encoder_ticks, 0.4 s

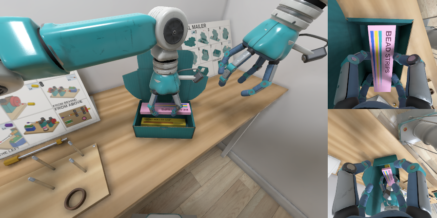R joints 54 55 -57 113 76 -75 -54, 431 -174 1016, 11 29 -95, -50 84 20, 69, tips 0 -41 123, 41 0 123, 0 41 123, -41 0 123. L joints 55 7 -56 72 50 -95 110, 441 2 912, -1 0 -100, -70 -71 0, 61, tips 0 37 123, 38 0 123, 0 -38 123, -37 0 122. Torso joints 570. Base. Head 1 43. Camera 159 1 1169, 73 1 -69, 1 -100 0
2667,2671,1402,3336,2911,1195,1431,69,0,-41,123,41,0,123,0,41,123,-41,0,123,2679,2128,1409,2870,2616,968,3295,61,0,37,123,38,0,123,0,-38,123,-37,0,122,570,0,0,2048,2057,2540

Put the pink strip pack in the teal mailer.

2667,2672,1402,3336,2912,1195,1431,70,0,-42,123,41,0,123,0,42,123,-41,0,123,2674,2122,1402,2847,2610,987,3278,46,0,27,121,22,-1,120,0,-21,119,-21,-1,118,570,0,0,2048,2056,2540
